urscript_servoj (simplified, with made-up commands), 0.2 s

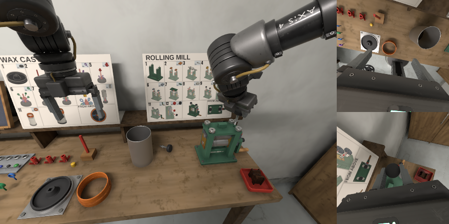R joints 149 11 -143 113 -72 17 -135, 533 -326 243, 32 -55 -77, -86 -50 0, 36. L joints 148 21 -126 97 -76 51 154, 486 227 293, 0 0 -100, 0 -100 0, 110. Torso joints 598. Base. Camera 140 -9 497, 85 -8 -52, -10 -100 0
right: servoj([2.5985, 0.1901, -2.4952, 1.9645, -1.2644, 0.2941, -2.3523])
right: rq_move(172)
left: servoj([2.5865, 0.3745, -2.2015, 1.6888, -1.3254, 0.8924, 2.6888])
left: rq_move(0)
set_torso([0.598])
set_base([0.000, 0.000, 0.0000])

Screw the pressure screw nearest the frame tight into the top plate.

right: servoj([2.5922, 0.1793, -2.4938, 1.9766, -1.2680, 0.2810, -2.3316])
right: rq_move(196)
set_base([0.000, 0.000, -0.0001])
